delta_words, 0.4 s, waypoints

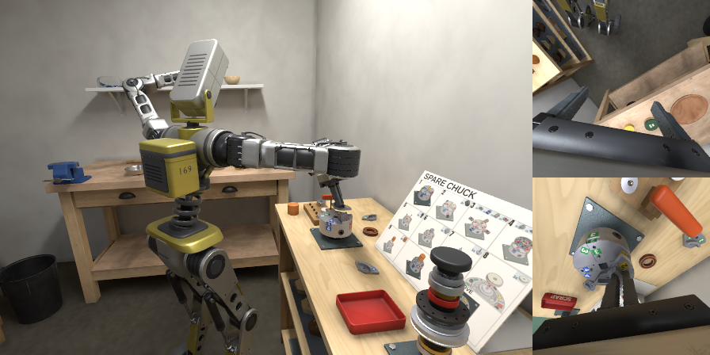R 258 377 940, 30 93 -24, 62 0 78, 7. L -319 98 1386, 0 100 0, -78 0 62, 110. Base. Camera 509, -1 28 96, 100 3 0

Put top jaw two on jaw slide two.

R down 11 away 3 tipnear 1 ccw 4 tipleft 1 close 7 L right 0 B500500500
